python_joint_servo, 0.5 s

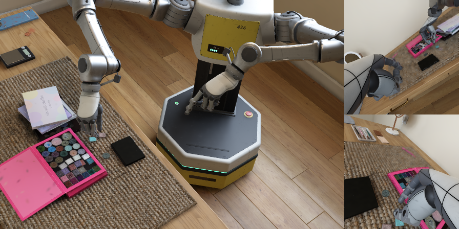R joints 98 90 -103 111 79 -42 59, 665 -415 65, 1 18 -98, 99 -11 -1, 6, tips 16 34 134, 17 66 135, 7 48 80, -11 43 71. L joints 111 52 -86 119 72 -48 63, 595 -61 184, 12 -12 -99, -71 68 -17, 0, tips 27 -85 102, 31 -119 131, 6 -44 71, -10 -41 63. Torso joints 445. Camera 1711 -99 1319, -68 -4 -73, -14 99 8
right.servo_j([1.718, 1.578, -1.805, 1.942, 1.387, -0.737, 1.025])
right.gripper.move(0.006)
right.move_thumb(0.016, 0.034, 0.134)
right.move_index(0.017, 0.066, 0.135)
right.move_middle(0.007, 0.048, 0.080)
right.move_ring(-0.011, 0.043, 0.071)
left.servo_j([1.937, 0.907, -1.503, 2.082, 1.264, -0.835, 1.093])
left.gripper.move(0.000)
left.move_thumb(0.027, -0.085, 0.102)
left.move_index(0.031, -0.119, 0.131)
left.move_middle(0.006, -0.044, 0.071)
left.move_ring(-0.010, -0.041, 0.063)
torso.move(0.445)

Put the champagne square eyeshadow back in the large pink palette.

right.servo_j([1.691, 1.617, -1.794, 1.928, 1.716, -0.647, 0.466])
right.move_thumb(0.016, 0.035, 0.134)
right.move_index(0.017, 0.067, 0.135)
right.move_middle(0.007, 0.047, 0.079)
left.servo_j([1.935, 0.907, -1.504, 2.083, 1.258, -0.834, 1.096])
left.move_thumb(0.027, -0.085, 0.103)
left.move_middle(0.006, -0.044, 0.070)
torso.move(0.446)
